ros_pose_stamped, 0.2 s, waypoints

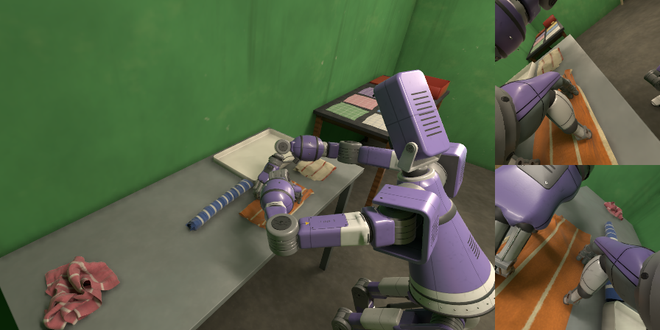R 603 62 858, -1 0 -100, -1 100 0, 79, tips 15 -1 125, 21 94 126, 4 94 126, -13 94 122. L 473 57 860, 0 0 -100, -1 100 0, 79, tips 15 0 124, 21 -94 125, 4 -94 125, -13 -95 122. Base. Camera 18 922 1702, 53 -64 -56, -75 -66 5
right_pose: {position: {x: 0.6028, y: 0.0622, z: 0.8583}, orientation: {x: 0.004, y: -1.000, z: 0.000, w: 0.006}}
right_gripper: {position: 0.0794}
right_thumb: {thumb_x: 0.0145, thumb_y: -0.0005, thumb_z: 0.1247}
right_index: {index_x: 0.0211, index_y: 0.0939, index_z: 0.1256}
right_middle: {middle_x: 0.0038, middle_y: 0.0939, middle_z: 0.1256}
right_ring: {ring_x: -0.0128, ring_y: 0.0944, ring_z: 0.1218}
left_pose: {position: {x: 0.4728, y: 0.0568, z: 0.8596}, orientation: {x: 0.005, y: -1.000, z: 0.002, w: 0.001}}
left_gripper: {position: 0.0793}
left_thumb: {thumb_x: 0.0149, thumb_y: 0.0003, thumb_z: 0.1245}
left_index: {index_x: 0.0212, index_y: -0.0941, index_z: 0.1253}
left_middle: {middle_x: 0.0038, middle_y: -0.0939, middle_z: 0.1250}
left_ring: {ring_x: -0.0128, ring_y: -0.0947, ring_z: 0.1218}
base: {forward: 0.0000, left: 0.0000, turn_left: 0.000}

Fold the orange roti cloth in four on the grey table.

right_pose: {position: {x: 0.6029, y: 0.0623, z: 0.8517}, orientation: {x: 0.004, y: -1.000, z: -0.003, w: 0.005}}
right_gripper: {position: 0.0795}
right_thumb: {thumb_x: 0.0146, thumb_y: -0.0005, thumb_z: 0.1247}
right_index: {index_x: 0.0211, index_y: 0.0941, index_z: 0.1255}
right_middle: {middle_x: 0.0038, middle_y: 0.0933, middle_z: 0.1256}
right_ring: {ring_x: -0.0127, ring_y: 0.0937, ring_z: 0.1218}
left_pose: {position: {x: 0.4728, y: 0.0567, z: 0.8532}, orientation: {x: 0.001, y: -1.000, z: -0.001, w: -0.002}}
left_gripper: {position: 0.0792}
left_thumb: {thumb_x: 0.0150, thumb_y: -0.0009, thumb_z: 0.1245}
left_index: {index_x: 0.0205, index_y: -0.0943, index_z: 0.1253}
left_middle: {middle_x: 0.0039, middle_y: -0.0941, middle_z: 0.1250}
left_ring: {ring_x: -0.0127, ring_y: -0.0949, ring_z: 0.1218}
base: {forward: 0.0009, left: 0.0008, turn_left: 0.000}
